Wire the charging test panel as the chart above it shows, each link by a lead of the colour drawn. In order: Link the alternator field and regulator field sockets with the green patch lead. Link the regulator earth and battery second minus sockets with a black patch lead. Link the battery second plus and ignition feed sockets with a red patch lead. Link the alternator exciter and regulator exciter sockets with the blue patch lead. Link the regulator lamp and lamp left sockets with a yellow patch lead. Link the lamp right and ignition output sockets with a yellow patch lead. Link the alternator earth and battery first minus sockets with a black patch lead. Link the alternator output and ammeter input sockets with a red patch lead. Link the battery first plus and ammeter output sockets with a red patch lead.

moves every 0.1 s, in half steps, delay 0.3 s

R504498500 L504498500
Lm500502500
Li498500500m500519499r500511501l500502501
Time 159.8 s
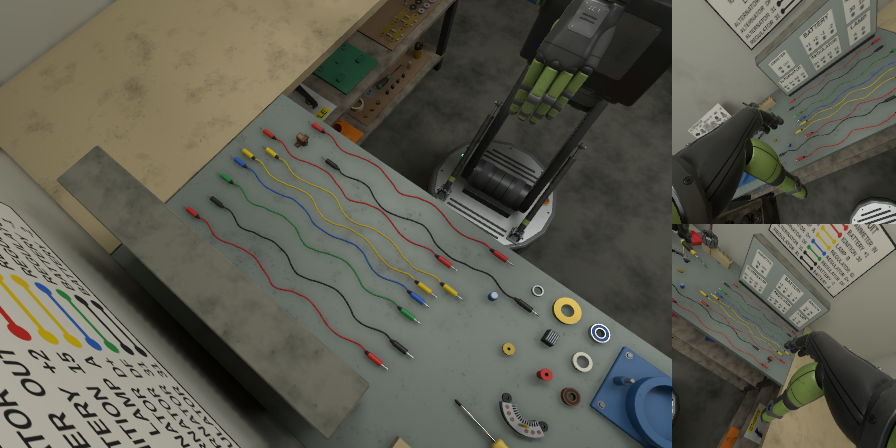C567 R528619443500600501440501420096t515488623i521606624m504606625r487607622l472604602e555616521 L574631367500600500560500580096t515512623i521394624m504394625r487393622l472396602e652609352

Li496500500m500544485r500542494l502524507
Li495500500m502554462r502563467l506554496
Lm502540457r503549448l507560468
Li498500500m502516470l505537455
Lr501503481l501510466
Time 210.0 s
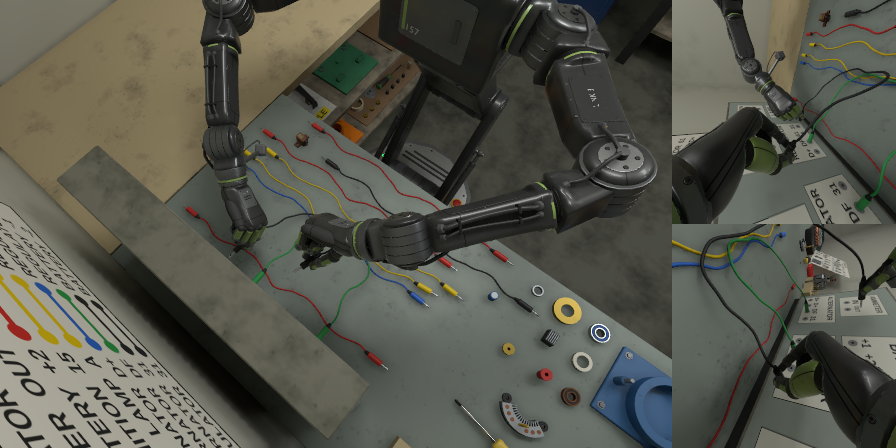C567 R438711334459578452576500435001t515536625i516558626m506544565r490542558l479541553e439652443 L481674310448577463558500419000t515464625i516442627m507456564r490458558l478459553e590629326

R496496496
R498496498
R498496498
hold
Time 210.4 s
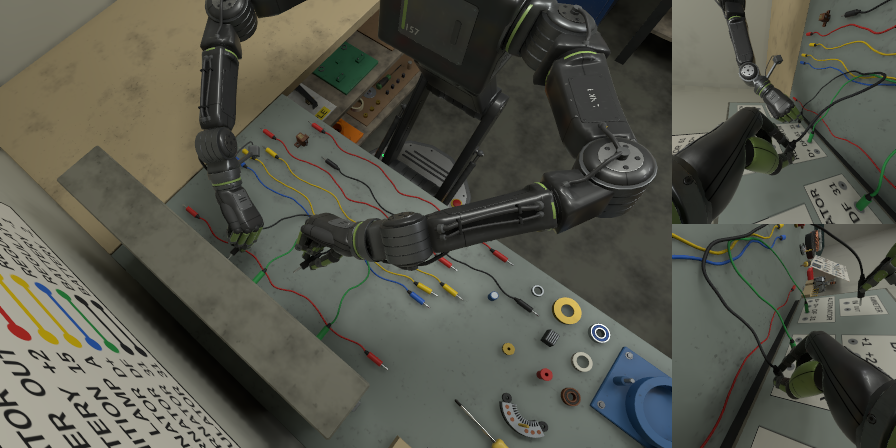C567 R437711332461579452578500437001t515536625i516558626m506544565r490542558l479541553e440654442 L481674310448577463558500419000t515464625i516442627m507456564r490458558l478459553e590629326

hold
hold
R498498500t500510497i501491498
R496498498i501490497m500500499r500501499l500501499
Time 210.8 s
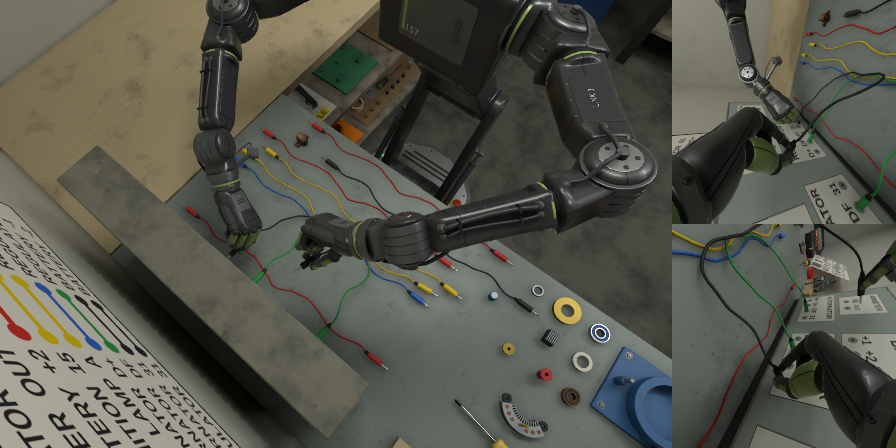C567 R436711331461579452578500437001t515536625i516558626m506544565r490542558l479541553e440654441 L481674310448577463558500419000t515464625i516442627m507456564r490458558l478459553e590629326

R496496496
R494496496t500512496i502488496m500501498r500501498
R492498496t500514495i502487495l500500499
R492498496t500516495i502485495
Rt501517494i503483494
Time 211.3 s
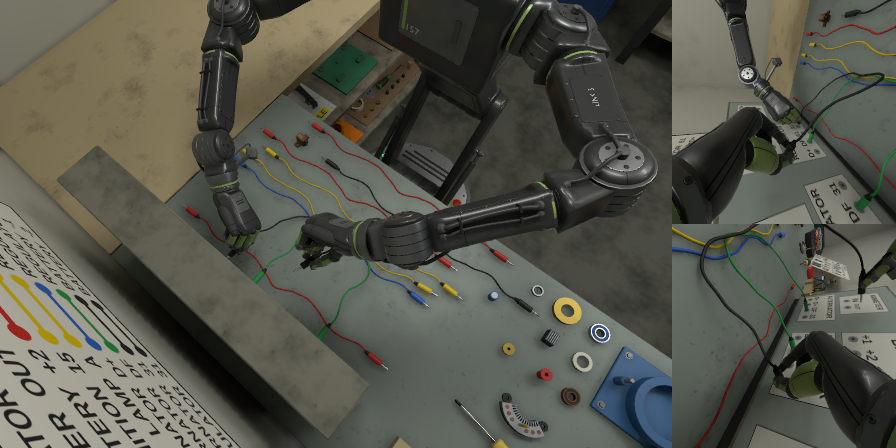C567 R436710331461579452578500437000t516536625i516558626m506544565r490543557l478541552e441655440 L481674310448577463558500419000t515464625i516442627m507456564r490458558l478459553e590629326

R498498498t501519493i503481493
R498496500i504480492
hold
R496496500
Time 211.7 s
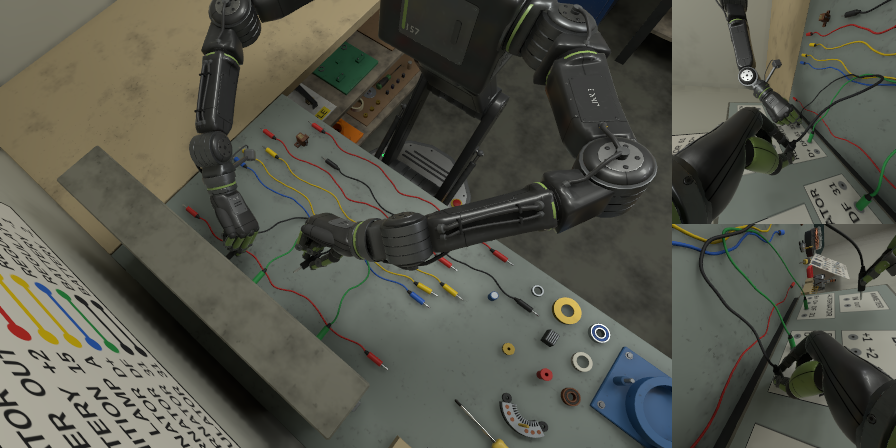C567 R435711330462579452578500437000t515537625i516558626m506545563r490543556l478541551e441656439 L481674310448577463558500419000t515464625i516442627m507456564r490458558l478459553e589629326

hold
hold
hold
hold
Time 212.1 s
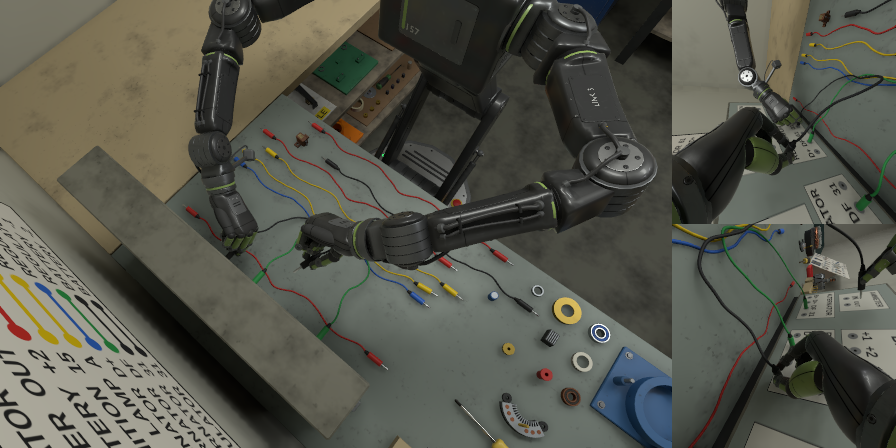C567 R434710329461579452578500437000t516537625i520558627m506545563r490543556l478541551e441656439 L481674310448577463558500419000t515464625i516441627m507456564r490458558l478459553e590629326

hold
R502498500500502500500t500514495i499484494
R504498500500504500500t500505498i499495498
R506500504t500499500i500501500
R509500511t500497500i501503500e496488504
R521502523t500496500i501504500e489484515 Le496498500
R526502531t499503500i497498499m500499508r500498507l501498506
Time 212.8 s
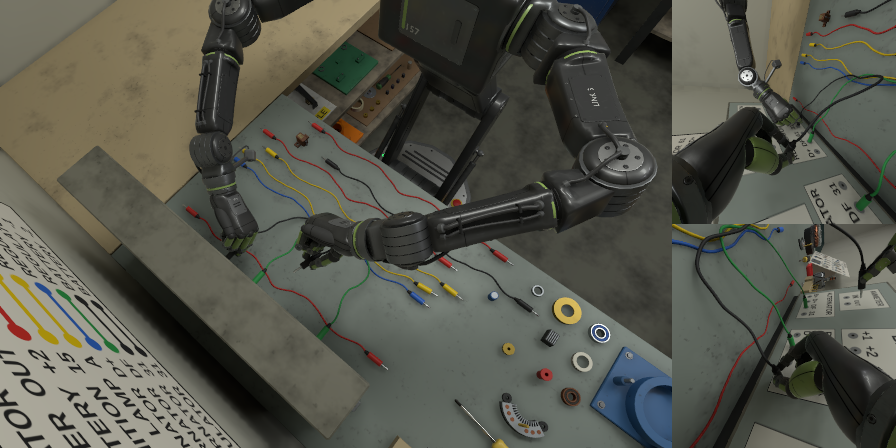C567 R434710329461579453577500436000t516536625i519558627m506545563r490543556l478541551e441655439 L481674310448577463558500419000t515464625i516441627m507456564r490458558l478459553e590629326

R519500523t500507499i497492498m500498511r500497510l501498508
R506500508t500516495i499482494m500499507r500498506l501499505
R498498498500502500500t500501500i499499500m500500504r500500504l500500503
R498498496
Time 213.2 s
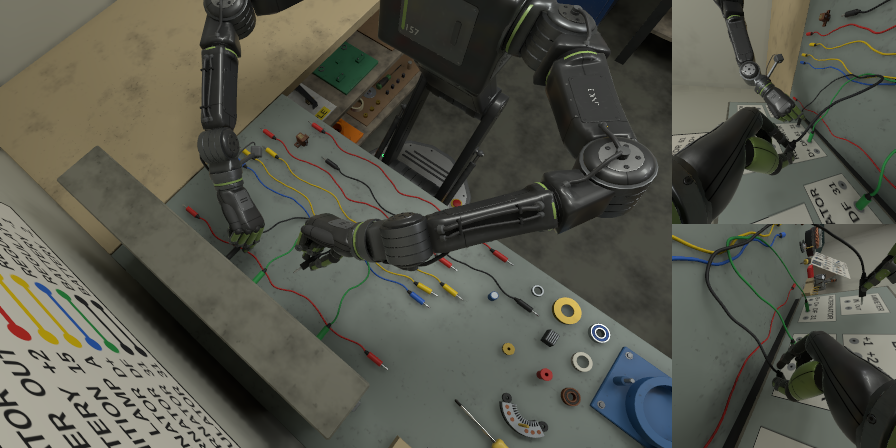C567 R438711333460579453577500436005t516533625i519561626m506544565r490542558l478541553e439652443 L481674310448577463558500419000t515464625i516441627m507456564r490458558l478459553e590628326

R490496491
R487496489t499499500
R485496489
R479494485
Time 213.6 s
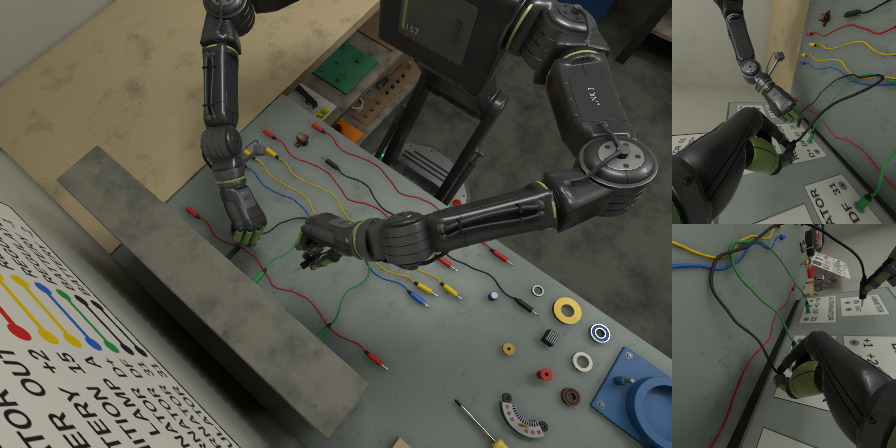C567 R438711334460579453576500435000t516537624i516556625m506543574r490540566l479539559e439652443 L481674310448577463558500419000t515464625i516441627m507456564r490458558l478459553e589629326

R479496485i499501500
R483498489t496502500
R494500498t498502500i500496499
hold
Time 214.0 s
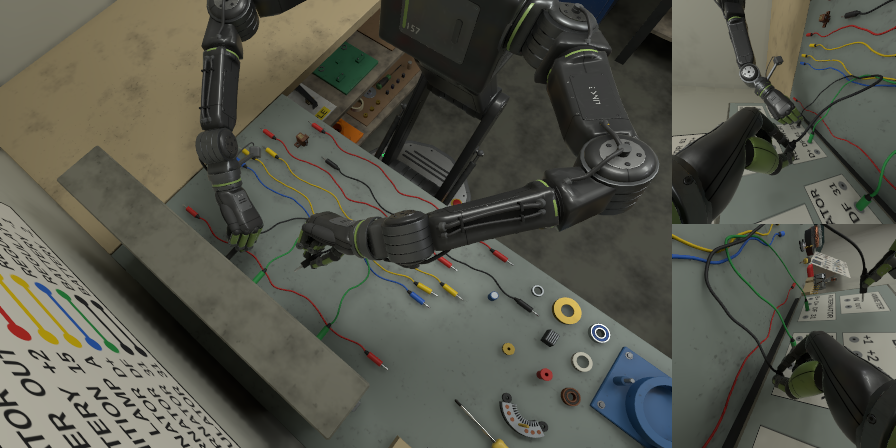C567 R436711331460579453577500436001t518535625i516559626m506543574r490541566l479539559e440654440 L481674310448577463558500419000t515464625i516441627m507456564r490458558l478459553e589629326

Rt499503499i500495499
Rt500503499i501494499
Rt500503499
Rt501503499i501493498
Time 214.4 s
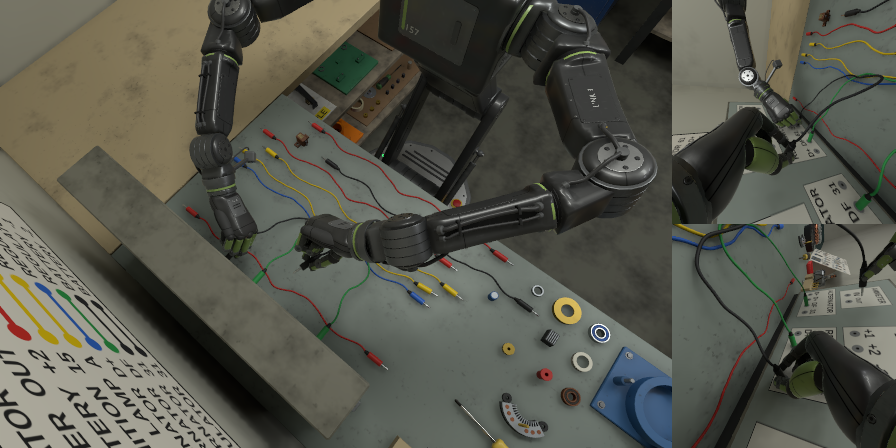C567 R434711329460579453576500435001t514535625i515560626m506544574r490541566l479539559e441655439 L481674309448577463558500419000t515464625i516441627m507456564r490458558l478459553e590629326

Ri501492498
Ri501492497
Rt501504499i501492497
Rt502495499i500500497
R504496506t502494499i500501498
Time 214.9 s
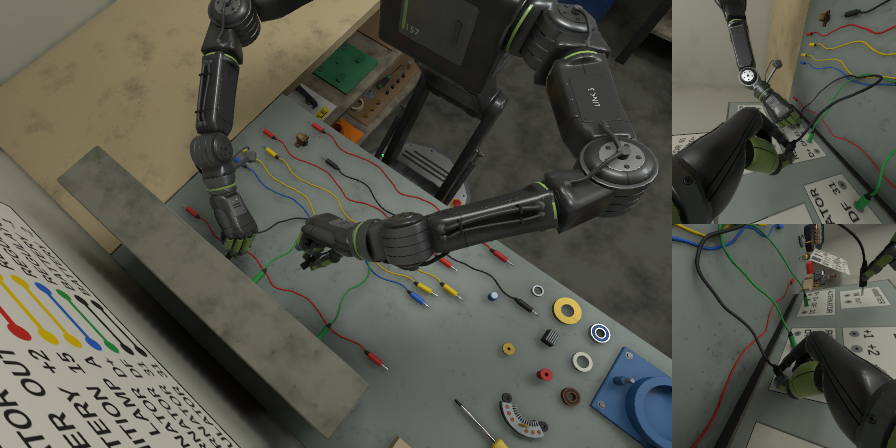C567 R434711329460579453576500435001t514536625i515559627m506544574r490541566l479539559e441655439 L481674310448577463558500419000t515464625i516441627m507456564r490458558l478459553e590629326

R507496510t501493499i499502498
R507496510t500496500i499502499
R510498509i499502500
R509498511t500500501i499502500
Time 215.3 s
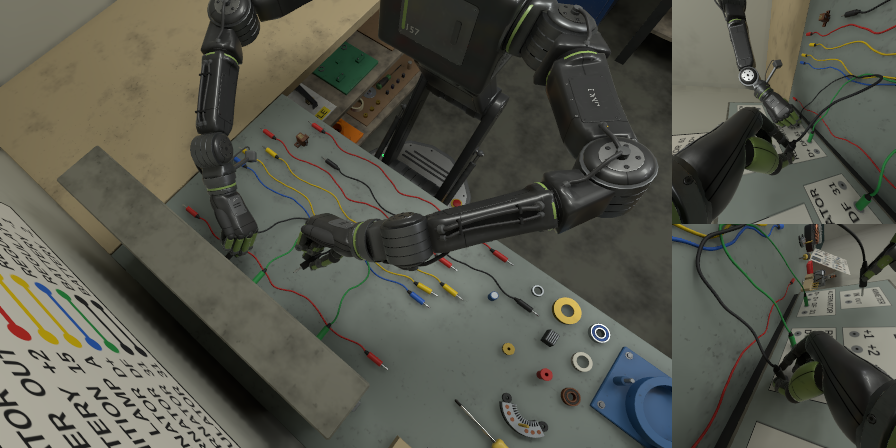C567 R434711330460579453576500435006t516532624i516561624m506544574r490541566l479539559e441654439 L481674310448577463558500419000t515464625i516441627m507456564r490458558l478459553e590629326

R511498513i500502501
R511498515
R515498515
R515498517
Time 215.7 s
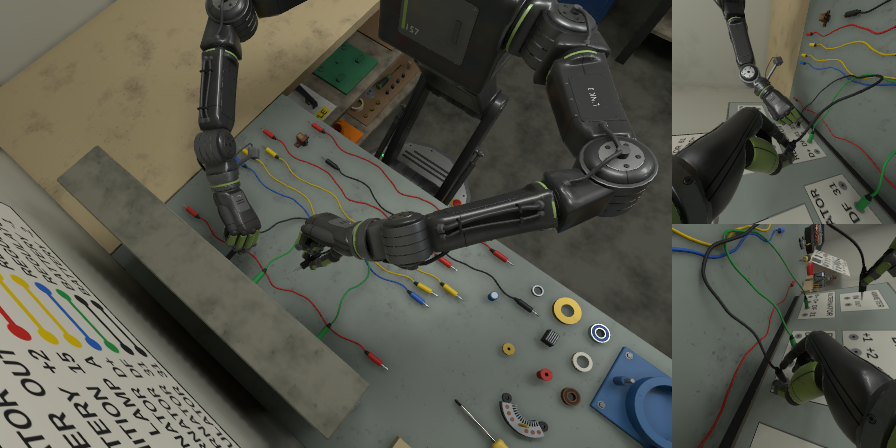C567 R435711332460579453576500435009t515529624i515563624m506544574r490541566l479539559e440654441 L481674310448577463558500419000t515464625i516441627m507456564r490458558l478459553e590629326

R511498515t500503500i500498501
R506500504
R502502496t500505500i500496500
R500500496t499505500i500494500
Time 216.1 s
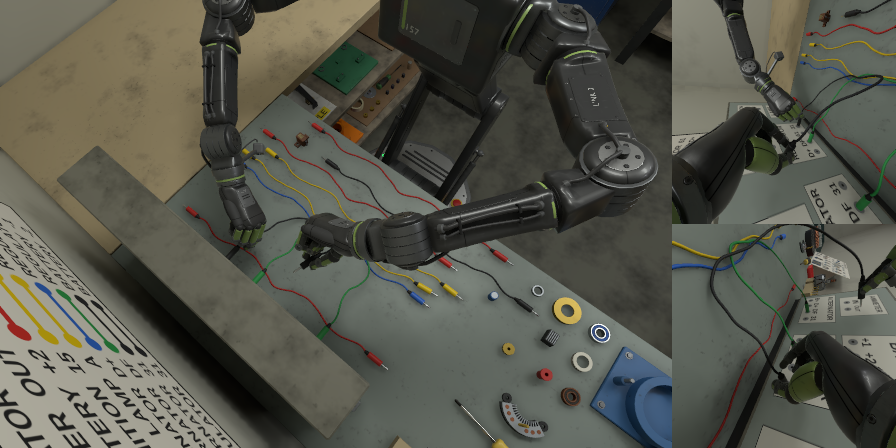C567 R438711335460579453576500435010t515529625i516564625m506544574r490541566l479539559e439652444 L481674310448577463558500419000t515464625i516441627m507456564r490458558l478459553e590629326

R500498498t499505500
R498498500t500507498i501493498m500500499r500500499
R496496498t500502500i500498500m500500501r500499500
R490496493m500500501
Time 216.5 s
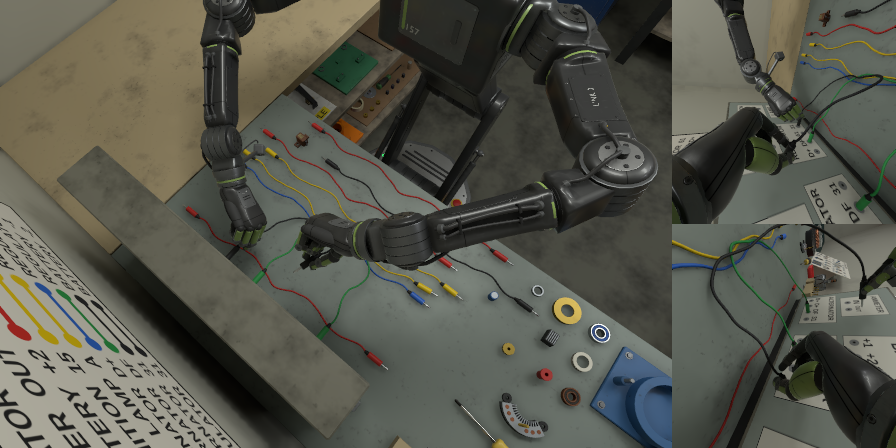C567 R438712334460579453576500435001t515535625i516559626m506544574r490541566l479539559e439652443 L481674310448577463558500419000t515464625i516441627m507456564r490458558l478459553e590629326

R487496489t500501500i500498500m500500501
R483494487t500505498i501494498m500500497r500500498l500500498
R477494485498500502500t499501500i500499500
R477496485r500501498e509502482
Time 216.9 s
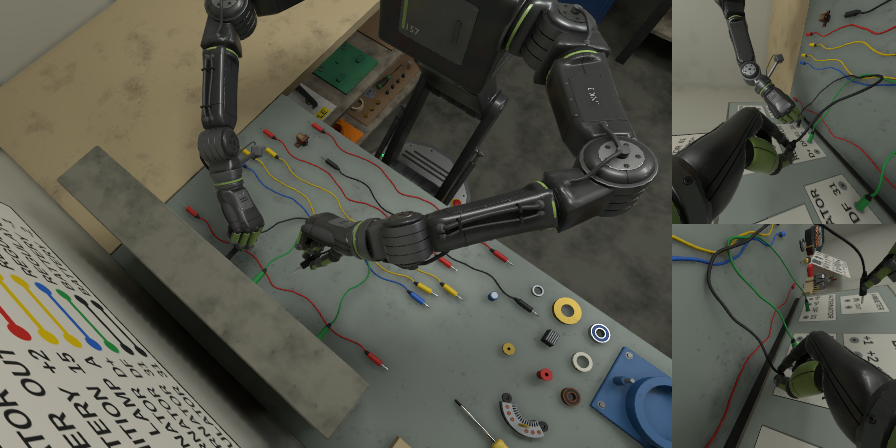C567 R437712333460579453576500435000t516538624i516556626m506543575r490540566l479539559e439653442 L481674310448577463558500419000t515464625i516441627m507456564r490458558l478459553e590629326

R481496487r500501500
hold
hold
Rm500500501l500500501
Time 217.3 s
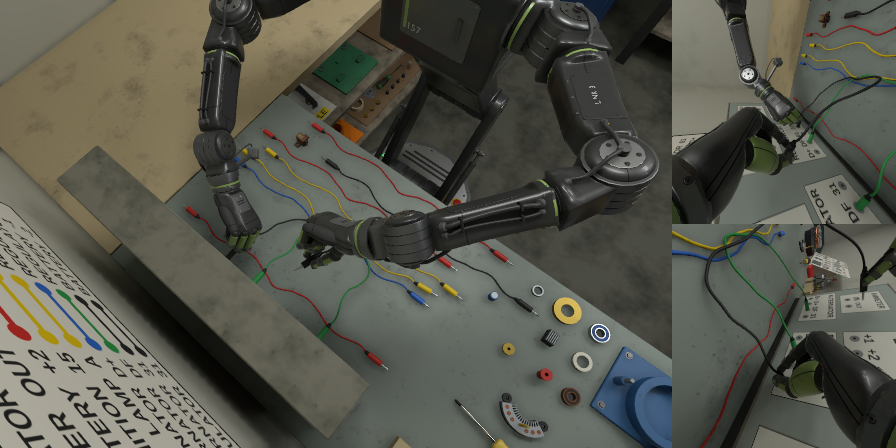C567 R436711331461579453577500436000t518537625i517555625m506543572r490540564l479539557e441655439 L482674310448577463558500419000t515464625i516441627m507456564r490458558l478459553e589629326

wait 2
R478496491
R482496493t498502500
R496496500t499500500
R508492508t500498500i500502500 L492500504
R521478521t500496500i500504500 L479496521500498500500
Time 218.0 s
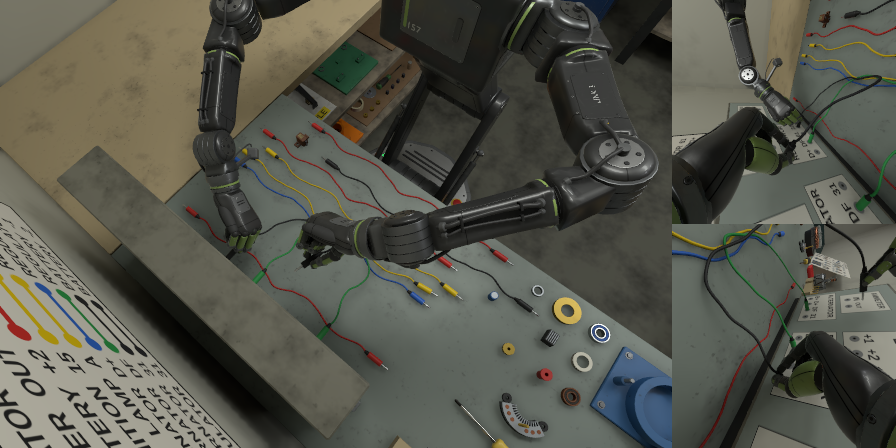C567 R436711331462580453577500436000t518536625i517555626m506543573r490541565l478539558e441654439 L481674310448577463558500419000t515464625i516441627m507456564r490458558l478459553e589629326

R528462540t500493500i500508500 L466488544500494500500
R518450569498500502500t499494500i499508500m500500501r500500501l500500501 L451482564500488500500e453462516
R499448590t498496499 L438484569498486500500e437448527
R473454595t498499499i499502500m500500501e477472589 L433486565498486500500t501490497i502510497m500500501e426450532
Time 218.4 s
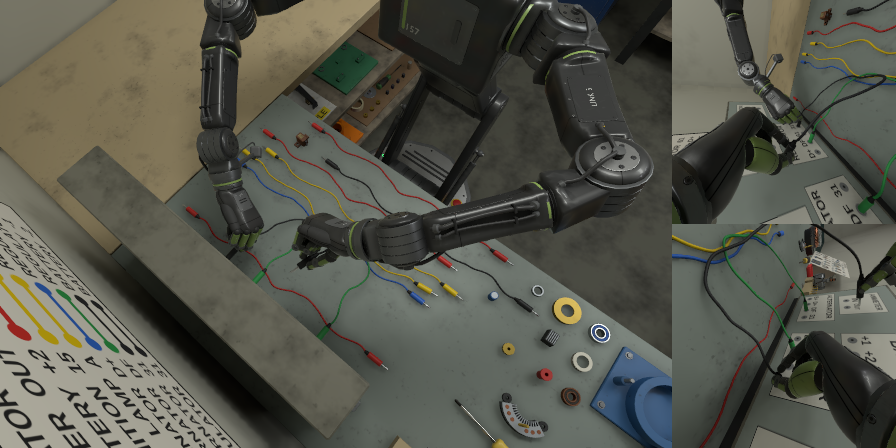C567 R438710332460579453576500436000t518535625i517556625m506543573r490541565l478539558e439651442 L479675311448577463559501419000t515464625i516441627m507456564r490458558l478459553e588628326

R453458590500500500500i499501500 L431490554500484500500t501489496i502511496
R442454577 L427494546500484500500t501491497i501510497m500500499r500500499l500500499
R439446563500500502500t499500500 L426498540500484500500t501489496i501511496
R440428543 L426502532500484500500t501488496i501512496m500499498r500499498
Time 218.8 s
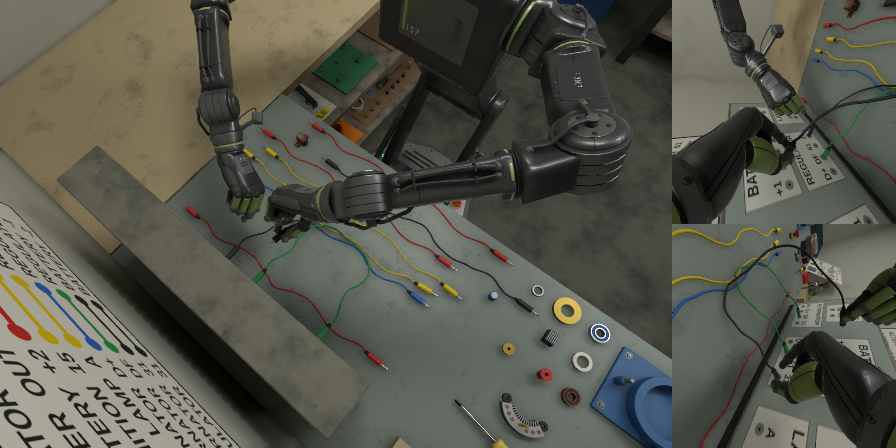C567 R437699349459578452576500435009t516529624i516564625m506543574r490541565l478539559e433642459 L466671324452577458566500425000t515464625i516442627m507456565r490458558l478459553e576618331

R445418525r500499501 L433510521500486500500t501487495i502514495l500500499e428522534
R453420510500500500500e502476500 L448520503500490500500t502485495i503515495
R464430496 L466524490t502484495i503516495
R476444493 L481518487500498502500
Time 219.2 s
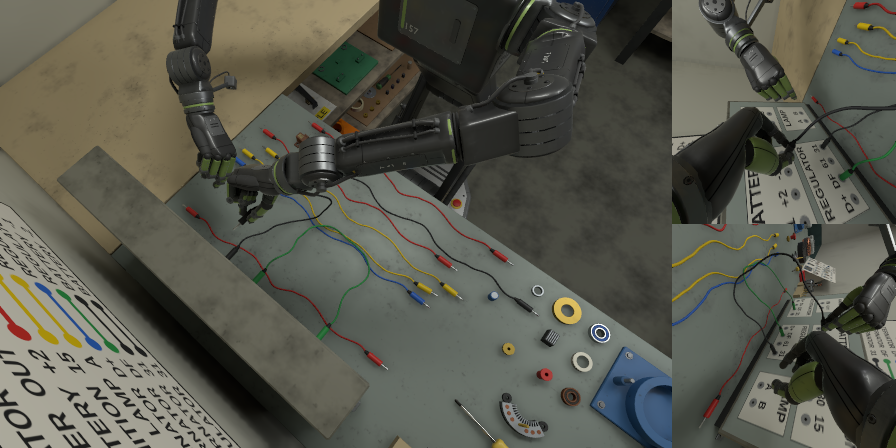C567 R423687363458577451576500435010t515529624i515564625m506544574r490541566l478539559e432641474 L448671332458577453575500434000t515464624i516442626m507455564r490458557l478459552e558612341

R486462495l501500500 L489514489t501488496i501513495
R494476498 L496508496t501492498i500509497
R498486500 L500502500t501493497m500501501r500500501l501500501
Lr500501501
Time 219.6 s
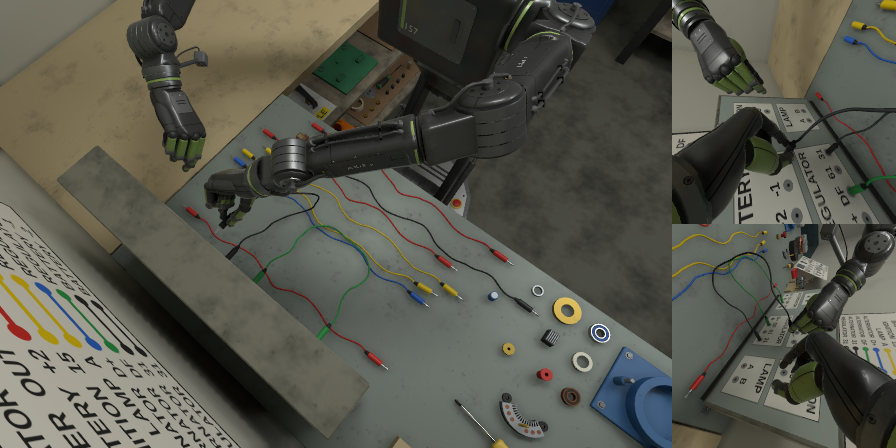C567 R414673363459577451576500435010t515529624i515564625m506544574r490540566l478539559e432636473 L439676331460578451578500437000t515463624i517442627m507455563r490457556l478459551e549619344

Lm500501502r500501501
Li501508498l500500501
hold
hold
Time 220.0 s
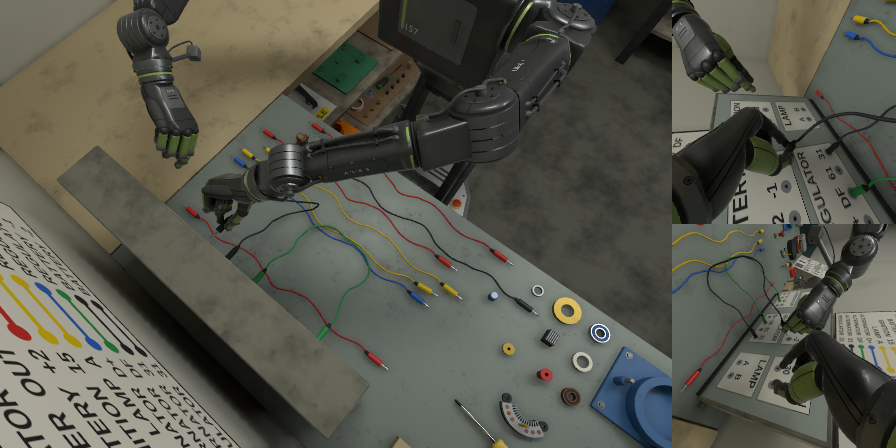C567 R413669363459577451576500435010t515529624i515564625m506544574r490540567l479539559e432636472 L438677330460577451578500437001t514464624i516442626m507456564r490457557l478459552e547621344

hold
R506498500 L506496500
hold
L506498500
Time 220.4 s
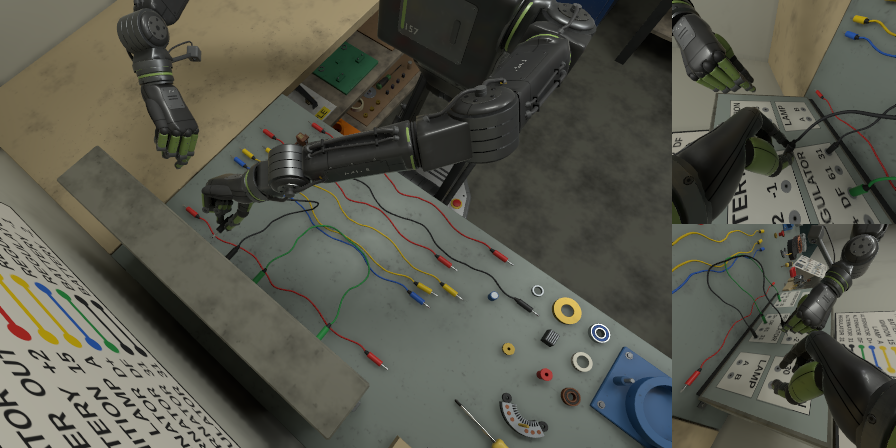C567 R413669363458577451576500435010t515529624i515564625m506544574r490540567l479539559e432636472 L438678330460577451578500437000t515464624i516442627m507456565r490458557l478459552e548622344

hold
hold
L496490496502506498500
L490488491504512496500
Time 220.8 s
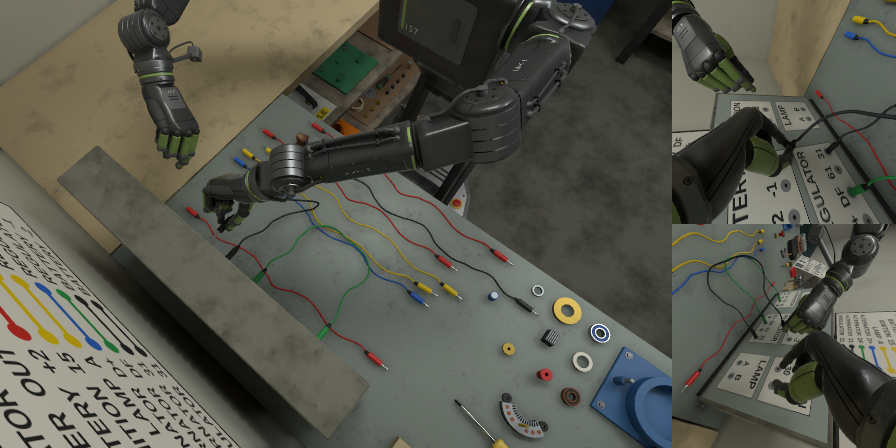C567 R413670363458577451576500435010t515529624i515564625m506544574r490540567l479539559e432636472 L438678330460577451578500437000t515464624i516442627m507456565r490458557l478459553e548621344

L493494490504508496500t502491498i502509497r500500501
L496496492t502490497i502511496
L498496494t502491498i502509497m500499499r500499499l501500499
L500498496i501508498r500500499l501500500
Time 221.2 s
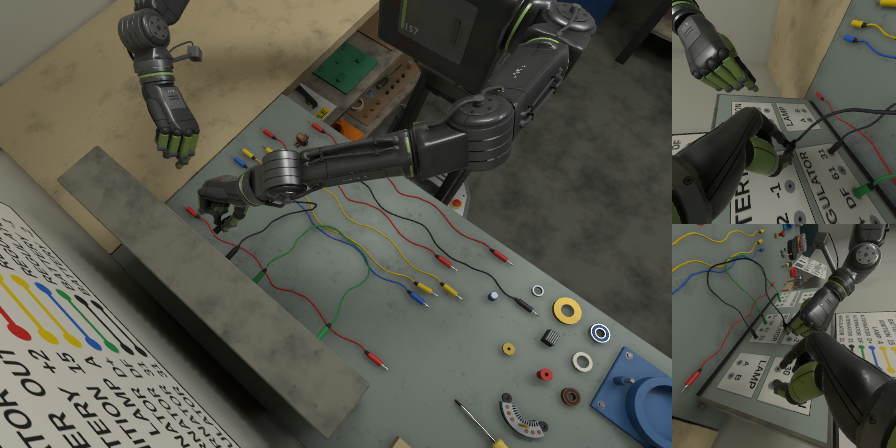C567 R413670363458577451576500435010t515529624i515564625m506544574r490540567l479539559e432636472 L437677329459579454575500433000t515464624i516442627m507456565r490458557l478459553e547626343

hold
L502496500t501492498m500500501r500500501
Li501509497
hold
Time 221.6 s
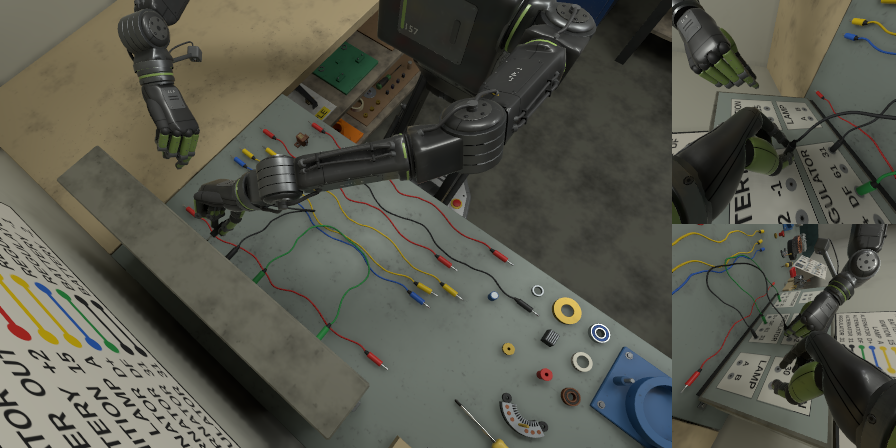C567 R413670363458577451576500435010t515529624i515564625m506544574r490540567l479539559e432636472 L436677327460580455575500433001t515464624i516441627m507455564r490458557l479459552e545628344

hold
hold
L502496498502502500500t501490497i501509497
L500496496i501510497m500500499r500500499
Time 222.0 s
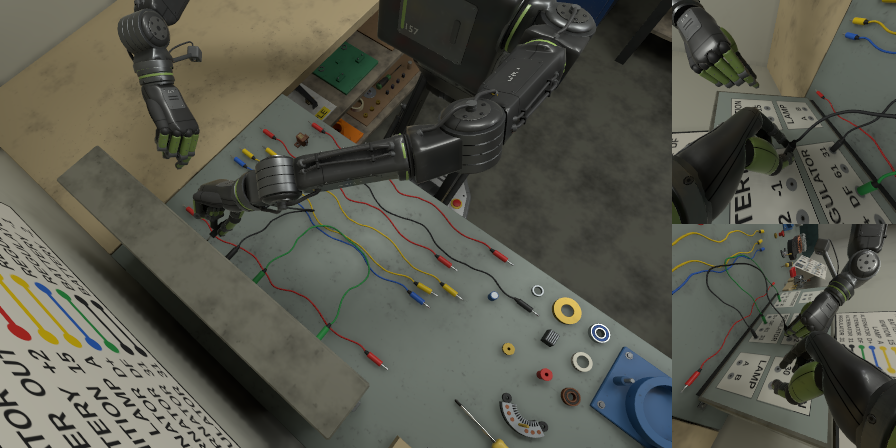C567 R413670363458577451576500435010t515529624i515564625m506544574r490540567l479539559e432636472 L435677327460580455575500433001t515464625i516442626m507455565r490458558l479459553e545628344

L498498494l500500499
L498498492
L498498492t500488496i502512496m500500499r499500499
L498498492t500486495i502514495m500500498r499499499
